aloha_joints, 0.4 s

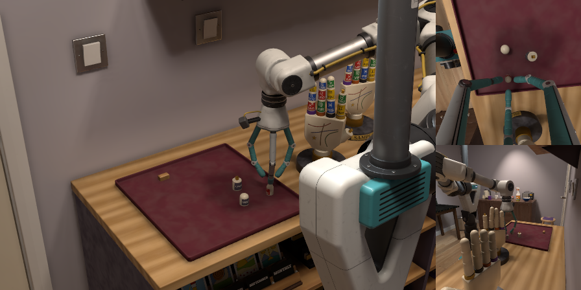R joints 124 51 -122 128 98 -72 109, 502 -201 61, 0 0 -100, 78 -62 0, 29, tips 0 -21 200, 18 11 200, -18 11 199. Torso joints 264. Base. Camera -454 647 873, 71 -51 -49, -59 -81 -1
[2.165, 0.899, -2.123, 2.234, 1.707, -1.265, 1.904, 0.17, 0.000, -0.021, 0.200, 0.018, 0.011, 0.200, -0.018, 0.011, 0.199, 0.264, 0.000, 0.000, 0.000]

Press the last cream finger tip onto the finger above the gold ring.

[2.119, 0.890, -2.150, 2.233, 1.648, -1.226, 1.737, 0.17, 0.000, -0.021, 0.200, 0.018, 0.011, 0.200, -0.018, 0.011, 0.200, 0.265, 0.000, 0.000, 0.000]
